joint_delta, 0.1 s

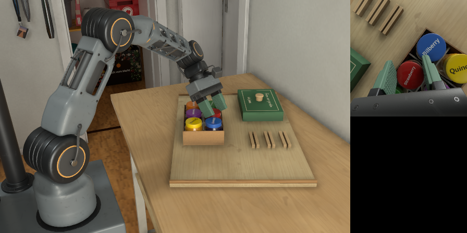R joints -30 32 90 141 -69 116, 536 149 87, 22 -55 -81, -93 -37 0, 47. Torso joints 398. Camera 77 -798 613, 29 84 -46, 94 -35 -4

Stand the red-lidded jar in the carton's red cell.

R500500501500501501515
